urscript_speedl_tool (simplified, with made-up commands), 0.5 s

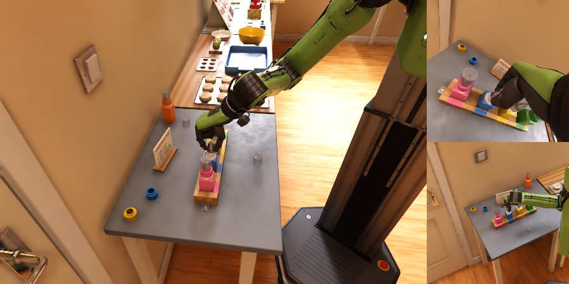R -20 534 597, 0 100 0, -97 0 25, 8, tips 15 29 125, 16 60 126, 6 45 65, -10 42 57. Base. Camera 657, -1 65 76, 100 2 0

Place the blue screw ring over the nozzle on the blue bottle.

speedl(in_tool([0.002, 0.002, -0.058, 0.00, 0.00, 0.15]), a=5)
rq_move(166)
set_thumb([-0.001, -0.037, 0.000])
set_index([-0.002, 0.044, 0.000])
set_middle([0.000, -0.001, 0.009])
set_ring([0.000, -0.003, 0.012])
set_base([0.000, 0.000, 0.000])
